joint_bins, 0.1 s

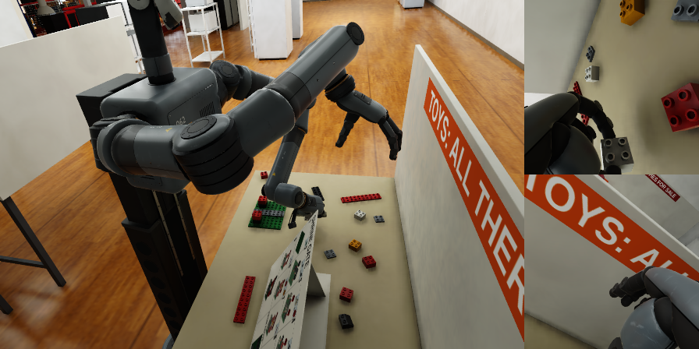R joints 94 42 -63 95 -114 91 -109, 537 50 1238, 0 0 -100, 100 0 0, 96, tips 17 -13 122, 29 106 123, 6 107 125, -18 107 121. L joints 52 53 -114 116 27 -96 117, 339 272 801, -36 46 -81, -87 -48 11, 14, tips 16 -25 108, 26 -66 109, 6 -44 65, -13 -41 58. Torso joints 767. Base. Camera 590 -631 1606, -36 76 -55, 92 37 -9

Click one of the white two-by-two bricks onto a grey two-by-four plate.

128 128 128 128 128 128 128 255 128 128 128 128 128 128 128 128 128 128 128 128 127 135 131 131 121 140 132 0 128 128 128 128 128 128 128 127 127 128 128 128 128 128 128 128
